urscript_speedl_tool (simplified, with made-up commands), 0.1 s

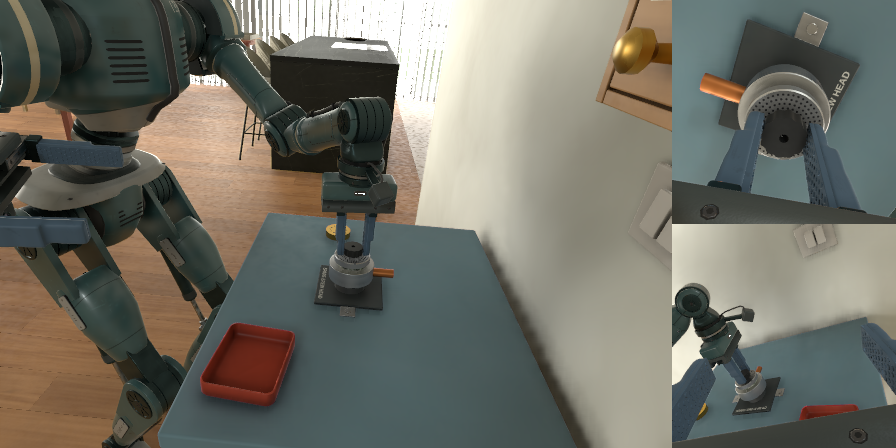R -213 161 354, 98 7 19, 17 19 -97, 110. L 49 348 593, 0 100 2, -100 0 -6, 31. Base. Camera 431, 3 46 89, 100 -6 0

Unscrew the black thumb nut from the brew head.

right: speedl(in_tool([0.000, 0.000, 0.000, 0.00, 0.00, 0.00]), a=5)
right: rq_move(0)
left: speedl(in_tool([0.001, 0.000, 0.000, -0.04, -0.08, -0.10]), a=5)
left: rq_move(196)
set_base([0.000, 0.000, 0.00])
